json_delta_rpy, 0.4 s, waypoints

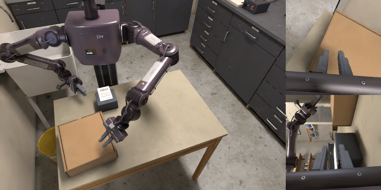R 250 -111 890, 75 66 -7, 1 -12 -99, 23. L 638 27 947, 22 -67 -71, -80 -53 26, 19. Base. Camera 1094 165 1759, -67 7 -74, 11 99 0

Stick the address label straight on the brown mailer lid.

{"right": {"position": {"x": -54.5, "y": 49.2, "z": -9.7}, "rotation": {"roll": 5.2, "pitch": 2.5, "yaw": -7.8}, "grip": 0.24}, "left": {"position": {"x": -31.4, "y": 33.6, "z": -1.1}, "rotation": {"roll": 4.3, "pitch": -4.4, "yaw": -7.6}, "grip": 0.08}, "base": {"forward": -0.1, "left": 0.2, "turn_left": 0.0}}
